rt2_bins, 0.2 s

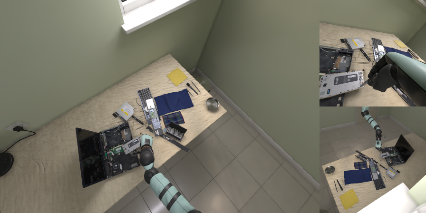R 399 2 879, 11 22 -97, 75 -66 -6, 0, tips 15 39 124, 21 53 125, 5 51 124, -12 43 55, -28 40 51. Base. Camera 246 -34 1777, 30 -22 -93, -59 -81 0

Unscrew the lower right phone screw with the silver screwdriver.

0 128 128 127 130 140 77 255 128 128 128 128 128 128 128 128 128 128 128 128 128 128 128 128 128 128
